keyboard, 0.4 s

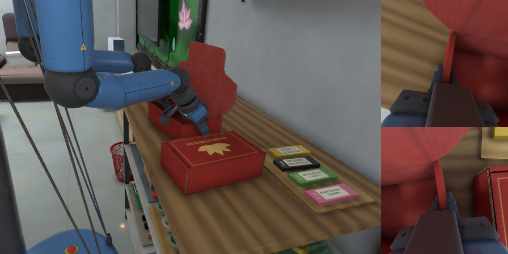R 73 393 869, 44 85 30, 56 1 -83, 14. L -58 394 1059, 44 85 29, 55 0 -83, 14. Base. Camera 431, 3 39 92, 100 -7 0

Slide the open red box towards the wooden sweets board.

R> x3 L> x3 B 0 1 0.0
